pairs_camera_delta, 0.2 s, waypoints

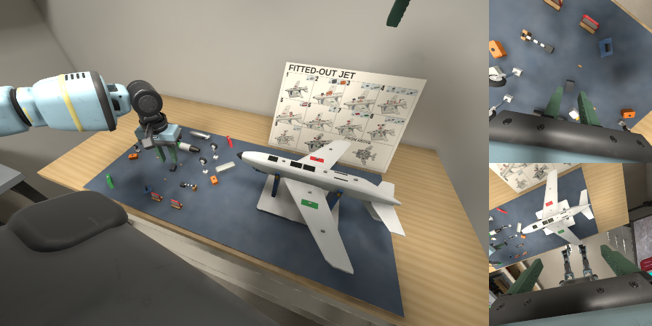R 207 -132 167, 0 69 72, 88 35 -33, 110. L -248 -15 609, -1 70 72, -100 -6 5, 30. Base. Head 29 46. Camera 492, 0 -69 -72

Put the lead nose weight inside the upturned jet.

R: position x=+0 y=+0 z=+0 | L: position x=-1 y=+6 z=+7 rotation rx=+0.1 ry=+0.1 rz=-0.1 | base forward=+0 left=+0 turn_left=+0.0 | head pan=-0.1 tilt=-0.1
